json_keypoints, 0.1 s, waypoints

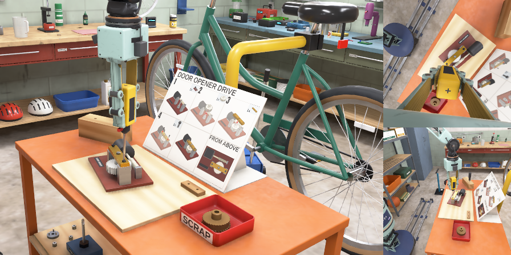R 742 235 1079, 0 0 -100, 90 44 0, 41. Camera 167 -768 1474, 59 73 -35, 79 -62 4
{"arm": {"points": [741.5, 234.7, 1198.8, 714.3, 221.3, 1078.8, 769.1, 248.5, 1078.9]}}

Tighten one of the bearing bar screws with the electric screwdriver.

{"arm": {"points": [741.7, 235.2, 1195.5, 718.4, 223.6, 1075.6, 764.9, 246.0, 1075.5]}}
